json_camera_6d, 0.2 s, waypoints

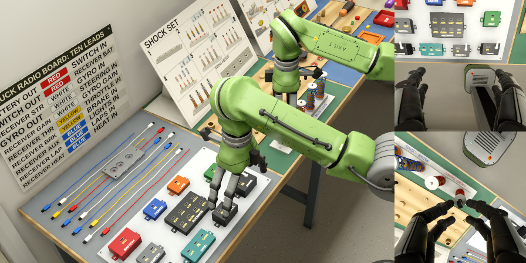R 237 -58 1193, 9 72 69, -5 69 -72, 21, tips 18 -19 146, 18 19 146, -18 18 146, -18 -18 146. L 92 121 965, 9 72 69, 61 -58 54, 126, tips 18 74 147, 18 -74 147, -18 -74 147, -18 74 147. Base. Camera 910, -8 -72 -69
{"right": {"position": [0.237, -0.058, 1.193], "rotation": [0.995, -0.031, -0.096, -0.048, 0.693, -0.720], "gripper": 0.021, "thumb": [0.018, -0.019, 0.146], "index": [0.018, 0.019, 0.146], "middle": [-0.018, 0.018, 0.146], "ring": [-0.018, -0.018, 0.146]}, "left": {"position": [0.092, 0.121, 0.965], "rotation": [-0.788, -0.374, 0.489, 0.609, -0.585, 0.536], "gripper": 0.126, "thumb": [0.018, 0.074, 0.147], "index": [0.018, -0.074, 0.147], "middle": [-0.018, -0.074, 0.147], "ring": [-0.018, 0.074, 0.147]}, "base": [0.000, 0.000, 0.000]}

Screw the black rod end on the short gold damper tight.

{"right": {"position": [0.238, -0.052, 1.187], "rotation": [0.881, -0.379, 0.282, 0.464, 0.582, -0.668], "gripper": 0.021, "thumb": [0.018, -0.019, 0.147], "index": [0.018, 0.019, 0.146], "middle": [-0.018, 0.018, 0.146], "ring": [-0.018, -0.018, 0.146]}, "left": {"position": [0.092, 0.121, 0.965], "rotation": [-0.788, -0.374, 0.488, 0.609, -0.584, 0.536], "gripper": 0.126, "thumb": [0.018, 0.074, 0.147], "index": [0.018, -0.074, 0.147], "middle": [-0.018, -0.074, 0.147], "ring": [-0.018, 0.074, 0.147]}, "base": [0.000, 0.000, 0.000]}
